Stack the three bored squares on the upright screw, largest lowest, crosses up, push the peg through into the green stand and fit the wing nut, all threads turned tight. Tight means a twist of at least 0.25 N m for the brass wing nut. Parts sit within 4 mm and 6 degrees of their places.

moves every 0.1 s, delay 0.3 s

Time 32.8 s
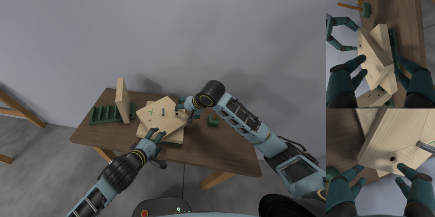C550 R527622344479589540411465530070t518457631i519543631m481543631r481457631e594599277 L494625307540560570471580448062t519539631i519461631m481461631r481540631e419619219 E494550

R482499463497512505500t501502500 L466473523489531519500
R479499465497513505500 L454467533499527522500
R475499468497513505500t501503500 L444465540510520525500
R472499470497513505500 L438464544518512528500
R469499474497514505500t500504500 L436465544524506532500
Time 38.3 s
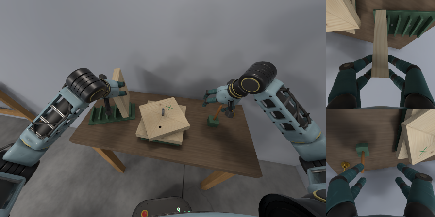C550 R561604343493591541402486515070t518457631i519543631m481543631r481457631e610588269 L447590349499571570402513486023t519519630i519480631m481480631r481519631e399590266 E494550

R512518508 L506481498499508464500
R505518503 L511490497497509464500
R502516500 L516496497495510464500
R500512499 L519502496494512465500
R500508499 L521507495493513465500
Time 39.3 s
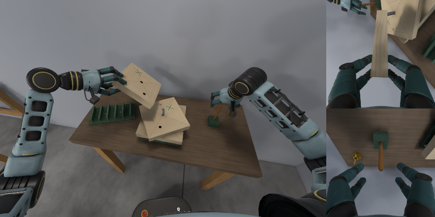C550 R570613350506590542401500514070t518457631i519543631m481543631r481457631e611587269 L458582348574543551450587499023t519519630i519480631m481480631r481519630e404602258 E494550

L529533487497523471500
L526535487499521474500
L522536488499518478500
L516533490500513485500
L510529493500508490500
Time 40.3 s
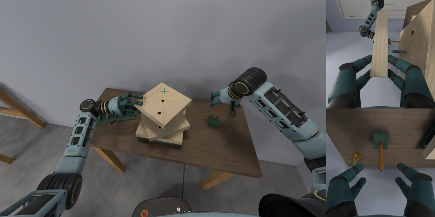C550 R570613350506590542401500514070t518457631i519543631m481543631r481457631e611587269 L475606340599493507507600500023t519519630i519479631m481480631r481519630e425612259 E494550

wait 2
L499498498500500498500
Rt500505500i500496500m500496500r500504500
L499500498501500497500
Rt500505500i500496500m500496500r500504500 L500501498
R499499499t500505500i500496500m500496500r500504500 L500503498
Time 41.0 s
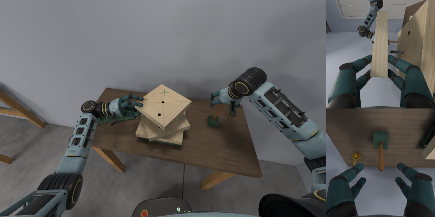C550 R570613350506590542401500514068t518458631i519542631m481542631r481458631e611587269 L475607340599493507507600500023t519519630i519479631m481480631r481519630e425612259 E494550

R498500499t500505500i500495500m500495500r500505500 L500504498501500498500
Rt500505500i500495500m500495500r500505500 L500505498
Rt500505500i500495500m500495500r500505500 L500505498
R499499498t500505500i500495500m500495500r500505500 L500505499
R499499498499500500500t500505500i500495500m500495500r500505500 L500505499
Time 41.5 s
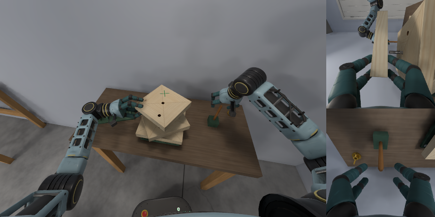C550 R570614350506590542401500514054t518466631i519536631m481536631r481464631e611588269 L475609340599491507508600501023t519519630i519479631m481480631r481519630e425612259 E494550

Rt500505500i500495500m500495500r500505500 L500506499
Rt500505500i500494500m500494500r500506500 L499506499
Rt500505500i500494500m500494500r500506500 L499505498
Rt500505500i500494500m500494500r500506500 L499503498
Rt500505500i500494500m500494500r500506500 L500502498
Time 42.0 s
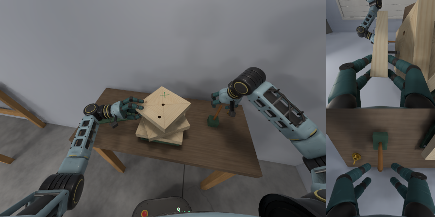C550 R570614350506591541401500514041t518473631i519530632m481530632r481470632e610588269 L475611340599491507509600501023t519519630i519479631m481480631r481519630e426612259 E494550

Rt500505500i500494500m500494500r500506500
Rt500505500i500494500m500494500r500506500 Lt500477490i500539475
Rt500505500i500494500m500494500r500506500
Rt500505500i500494500m500494500r500506500
Rt500505500i500494500m500494500r500506500
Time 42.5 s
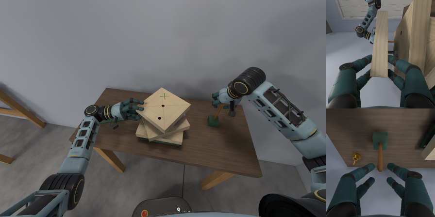C550 R570614350506591541401500514024t518481631i519521632m481521632r481479632e610588269 L475613340599491507509600501023t519519630i519479631m481480631r481519630e426612259 E494550

Rt500505500i500494500m500494500r500506500
Rt500505500i500494500m500494500r500506500
Rt501500500i500499500m500494500r500506500
Rt500499500i500499499m500494500r500506500
Rt500502499i500496498m500498499r500502499
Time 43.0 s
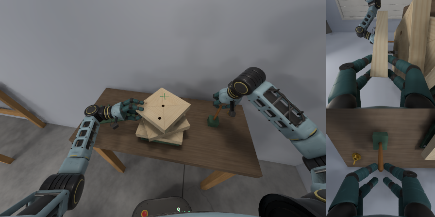C550 R570614350506591541401500514009t518488631i519513632m481512632r481488632e610588269 L475613340599491507508600501023t519519630i519479631m481480631r481519630e426612259 E494550

Rt500507498i500490497m500494497r500506497
Rt500511496i500485494m500489494r500511494
Rt500513495i500481492m500485492r500515492
Rt500512495
Rm500487493r500513493
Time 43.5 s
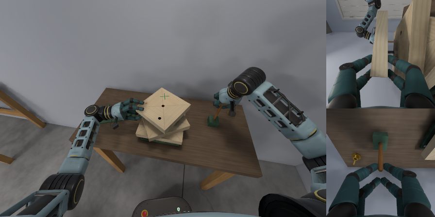C550 R570614350506591541401500514007t519488631i519512632m481507631r481493631e610588269 L475613340599491507508600501023t519519630i519479631m481480631r481519630e426612259 E494550

hold
hold
Lt500477491i500540475m500540475
hold
L499498498
hold
L498498498
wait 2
R499496498 L498499499500500502500t500488496i500522490m500522490r500480492
R499491498 L497500499500500506500t500499500i500499500m500499500r500499500
R499483498 L496501499500500511500t500502500i500498500m500498500r500502500
R499476499 L495501499499500514500t500504500i500496500m500496500r500504500
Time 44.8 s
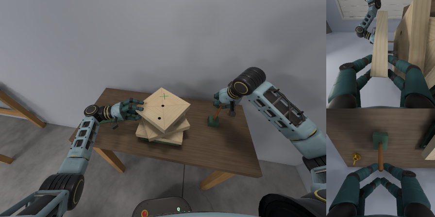C550 R570614350506591541401500514006t519489631i519512632m481506630r481494630e610588269 L475613340599492507508600501023t519519630i519480631m481480631r481519630e425612259 E494550

R498471498501499499500 L493503499499501517500t500510500i500490500m500490500r500510500
R497468497501496499500 L493504499498501518500t500520500i500484500m500483500r500519500
R496471495501491498500 L493505499499500518500t500520500m500486500r500519500
R494475494501485498500 L495505498499500517500t500512500r500516499
R491481490502478497500e504495498 L496505498499500516500t500501501r500511499
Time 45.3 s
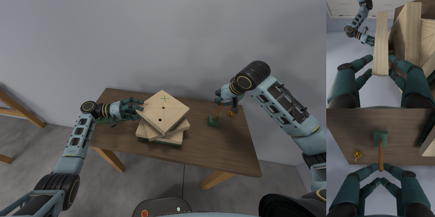C550 R569606350506591542401500513006t519489631i519512632m481506630r481494630e610585272 L474614340599510507490600500039t519528630i519472631m481472631r481527631e421611260 E494550

R487486487502473496500 L497506499499500514500t500497501
R485490485503469496500 L498506499499500512500t500496500r500513499
R483491483503467496500 L500506500499500510500t500499500i500502500m500502500r500504501
R482491481502466497500 L500506500499500508500t500496500i500510499m500510499r500494500
R480490479501466498500 L499506499499500507500t500493499i500514498m500514498r500489499
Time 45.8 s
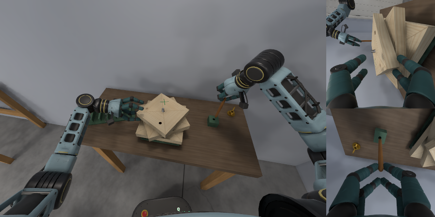C550 R566597347498590544401504487006t519489631i519512632m481506630r481494630e612583271 L472616340595532506468595499064t519542631i519461631m481461631r481535630e417608261 E494550

R478487476501466500500 L497504499499500506500t500499500i500497500m500498500r500510501
R476485473500466501500 L495501499499500506500r500515501
R472482470499466503500 L491497498500500507500i500491501m500491501r500519502
R468478467498466504500 L486494497500499508500r500507500
R462474466497468506500 L476490495501497513500r500500499
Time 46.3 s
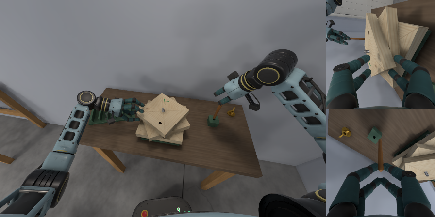C550 R558593339480589542418509443006t519489631i519512632m481506630r481494630e616579267 L471619340590542506458591498053t519537631i519467631m481468631r481530630e415607261 E494550

R456471466497472507500 L467485492502495519500r500497500
R448470469496477508500e479501534 L453479487504490527500
R442470473494484508500e473497542 L442473483506485533500
R436472480493493508500e464497548 L435469479508482536500
R431475488493501506500e454493553 L435468478508480536500
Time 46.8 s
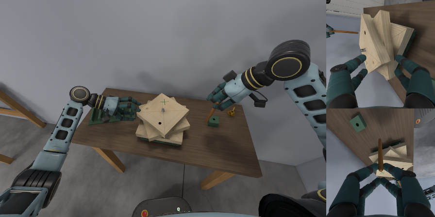C550 R545585327461588528448504415006t519489631i519512632m481506630r481494630e614579270 L464616339583555509445584497061t519539631i519461631m481461631r481540631e410605260 E494550

R428481498494510503500e453485552 L446473482507483529500
R428488506496516500500e446478550 L460479486506487522500
R433495513498521496500e445474544 L477487492503492512500
R440500515500522492500e446468538 L489494495501496506500
R453504515502521490500e457466528
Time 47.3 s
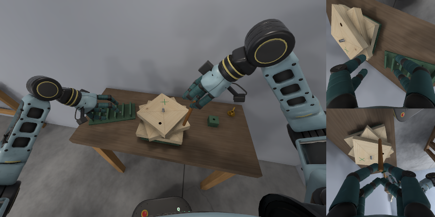C550 R516574320451586517454491412006t519489631i519512632m481506630r481494630e595575294 L438605332541585533414548485061t519539631i519461631m481461631r481539631e391594250 E494550

R466507512503517490500e468468519 L500499499
R480509508503512493500e481479510
R491510505502508496500
R497508502
R500506500
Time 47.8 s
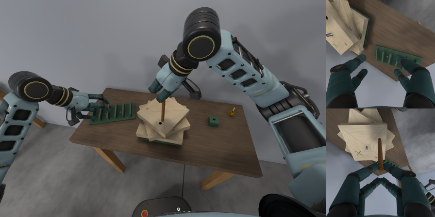C550 R496575326468591528432498427006t519489631i519512632m481506630r481494630e579563305 L434603330533587536411541481061t519539631i519461631m481461631r481539631e390593249 E494550

hold
hold
hold
hold
hold
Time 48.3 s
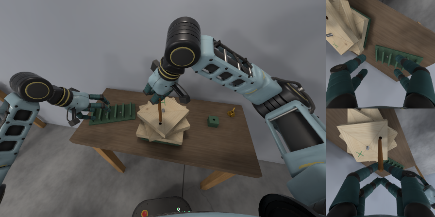C550 R494578327472591530428501430006t519489631i519512632m481506630r481494630e577563305 L434603330533587536411541481061t519539631i519461631m481461631r481539631e390593249 E494550

hold
R502500500 L502500499
hold
hold
R502500499
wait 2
R501499499
hold
